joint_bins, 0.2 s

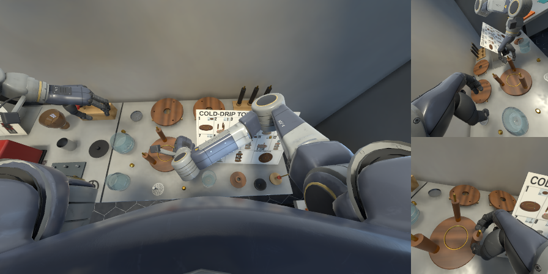R joints -4 55 -113 99 13 -85 147, 315 120 136, 3 42 -91, 96 -28 -10, 32, tips 15 23 124, 24 70 125, 6 70 125, -10 40 66, -21 39 59. L joints 87 89 -96 87 129 -73 -79, 402 372 313, 2 -5 -100, -33 94 -5, 44, tips 15 -17 124, 24 -76 125, 6 -76 125, -10 -41 66, -21 -39 60. Torso joints 709. Base. Head -3 66. Camera 92 0 766, 41 -2 -91, -5 -100 0

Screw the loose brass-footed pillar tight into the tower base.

178 120 87 139 54 187 131 85 128 128 128 128 128 128 128 128 128 128 128 128 128 128 128 128 127 128 128 128 128 127 117 128 128 128 128 128 128 128 128 128 128 128 128 128 128 128 129 128 128 128 128 128
